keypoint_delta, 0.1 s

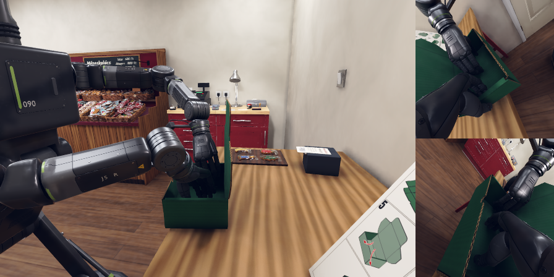R -35 323 515, 23 97 -5, 21 -1 98, 75, tips 12 4 124, 18 96 124, 4 93 126, -13 94 122, -28 93 108. L -12 303 666, 21 97 13, -1 -14 99, 16, tips 16 -34 126, 23 -65 125, 4 -65 124, -14 -62 119, -28 -72 109. Base. Camera 1189, 0 25 97, 100 2 0

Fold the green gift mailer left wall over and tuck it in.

R499515499495499490496504499t503498500i503497501m500500500r500500500l500502500 L501501501499503483499499516t500475492i499507498m500512495r502510496l501500500 B500500500
